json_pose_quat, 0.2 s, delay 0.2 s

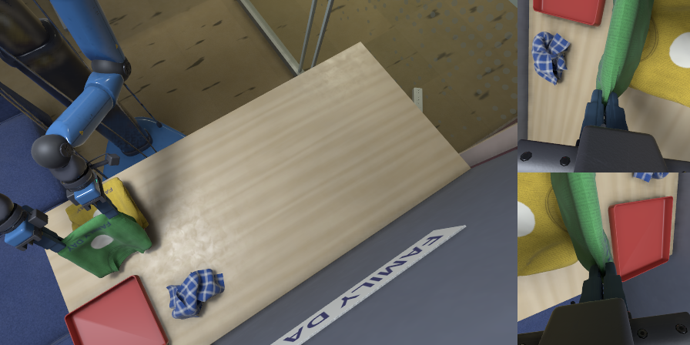R 480 -168 215, 49 7 -87, 87 5 49, 6. L 472 -14 215, 49 -6 -87, -87 -5 -48, 6. Base. Camera 791 267 993, -25 15 -96, 52 85 0
{"right": {"position": [0.480, -0.168, 0.215], "rotation": [0.160, 0.659, 0.707, 0.199], "gripper": 0.006}, "left": {"position": [0.472, -0.014, 0.215], "rotation": [0.151, -0.695, 0.673, -0.204], "gripper": 0.006}, "base": [0.000, 0.000, 0.000]}

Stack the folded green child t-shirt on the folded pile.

{"right": {"position": [0.453, -0.170, 0.190], "rotation": [0.157, 0.660, 0.708, 0.195]}, "left": {"position": [0.445, -0.015, 0.189], "rotation": [0.146, -0.697, 0.673, -0.202]}}
